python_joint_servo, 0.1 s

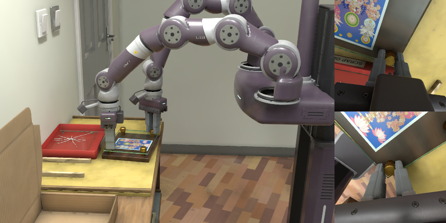R joints -16 37 36 85 0 23 140, 438 -80 59, -1 0 -100, 83 -56 -1, 21. L joints -13 63 18 52 0 48 -163, 571 68 59, -1 0 -100, -7 100 0, 20. Torso joints 755. Base. Camera 347 1361 613, 3 -95 -32, -100 -3 1
right.servo_j([-0.281, 0.642, 0.624, 1.482, 0.000, 0.401, 2.443])
right.gripper.move(0.021)
left.servo_j([-0.233, 1.097, 0.311, 0.913, 0.002, 0.831, -2.844])
left.gripper.move(0.020)
torso.move(0.755)
base.move(0.000, 0.000, 0.000)

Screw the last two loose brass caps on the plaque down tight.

right.servo_j([-0.280, 0.642, 0.624, 1.481, 0.000, 0.399, 2.622])
right.gripper.move(0.000)
left.servo_j([-0.233, 1.096, 0.311, 0.914, 0.003, 0.831, -2.846])
left.gripper.move(0.000)
